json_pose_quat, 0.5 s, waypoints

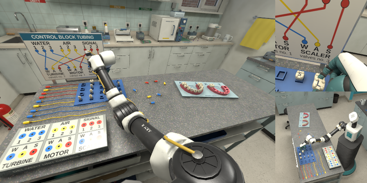R 722 -353 985, 28 32 -90, 74 -67 0, 10, tips 15 28 124, 16 62 125, 7 44 64, -10 41 57, -21 40 52. Base. Head -46 35. Camera 100 -67 1385, 51 -58 -63, -71 -70 7
{"arm": {"position": [0.722, -0.353, 0.985], "rotation": [0.089, -0.891, -0.397, -0.199], "gripper": 0.010, "thumb": [0.015, 0.028, 0.124], "index": [0.016, 0.062, 0.125], "middle": [0.007, 0.044, 0.064], "ring": [-0.010, 0.041, 0.057], "little": [-0.021, 0.040, 0.052]}, "base": [0.000, 0.000, 0.000], "head": [-0.799, 0.618]}

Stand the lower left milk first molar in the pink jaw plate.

{"arm": {"position": [0.664, -0.465, 0.985], "rotation": [0.067, -0.930, -0.299, -0.205], "gripper": 0.000, "thumb": [0.017, 0.043, 0.120], "index": [0.018, 0.047, 0.120], "middle": [0.007, 0.045, 0.063], "ring": [-0.010, 0.043, 0.056]}}
